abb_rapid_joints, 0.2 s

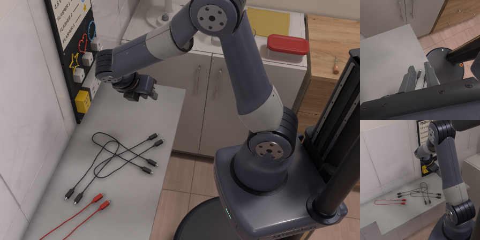R joints 32 34 94 -30 73 105, 314 -283 185, -49 -26 -83, -77 57 27, 23. Torso joints 545. Base. Camera 458 490 990, -20 -62 -76, -97 25 4
MoveAbsJ [31.8,33.9,93.6,-30.1,73.3,104.8], vmax, fine, tool0;
g_MoveTo 22.6;
Set_torso [545.2];
Set_base [0.0,0.0,0.0];

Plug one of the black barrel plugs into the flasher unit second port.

MoveAbsJ [32.4,34.9,94.2,-26.6,69.5,118.4], vmax, fine, tool0;
Set_base [0.0,-0.1,0.0];
